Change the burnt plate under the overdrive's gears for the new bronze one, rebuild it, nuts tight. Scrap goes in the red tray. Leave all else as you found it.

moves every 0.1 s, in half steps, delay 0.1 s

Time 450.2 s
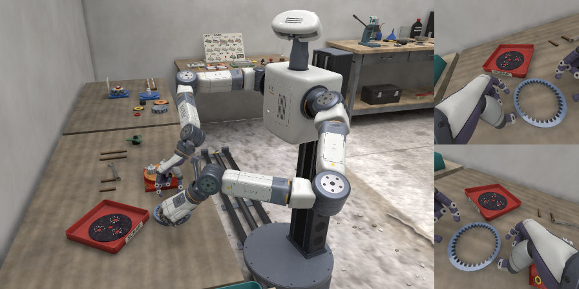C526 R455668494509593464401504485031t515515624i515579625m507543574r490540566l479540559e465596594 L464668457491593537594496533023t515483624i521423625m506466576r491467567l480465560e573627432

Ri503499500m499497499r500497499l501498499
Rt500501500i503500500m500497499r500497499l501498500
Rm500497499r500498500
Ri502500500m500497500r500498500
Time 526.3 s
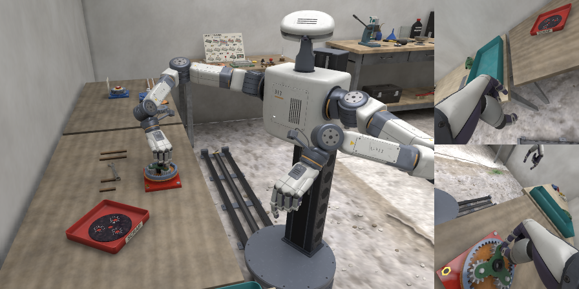C526 R447657526500600501553501415000t515540623i517552624m507544565r490542558l478541553e456586616 L545637428500600500584500554032t515486624i515421626m506457574r491460566l479461560e646606431

R497514504498574500500e519498546
R497514504498546500500t500503499i500498499
R497514504500522498500i500498500
Rm500500501
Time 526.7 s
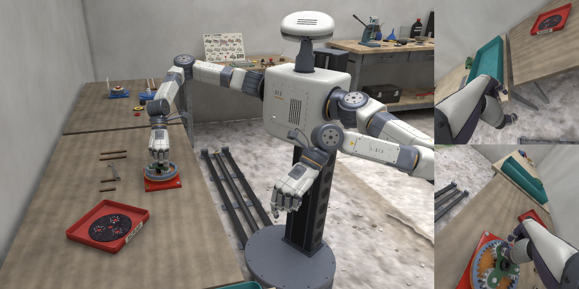C526 R447657526500600499511499401000t515541623i517552624m507544565r490542558l478541553e460585626 L545637427500600500584500554032t515486624i515421626m506457574r491460566l479461560e646606431

hold
Rt500502499
R499512504i500500499r500500501l501499501
R499510504t500498500i499504500m499500502r500500502
R499506504502490500500t500493501i499509501r500497504l501498505
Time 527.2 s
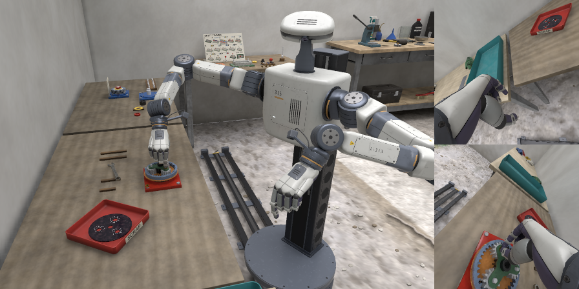C526 R447657526500600500510500400000t515540623i517552624m507544566r490542559l479541553e460585626 L544637427500600500584500554032t515486624i515421626m506457574r491460566l479461560e646606431

R499502504502470500500t500491502i498510502m500497505r500499506l500500504
R498498502500442500500t500491502i498511502m500498505l500500503
R498494498500410500500t500496501i499508501r500501503l500500502e478528452
R500492498500388500500i500503500r500500502
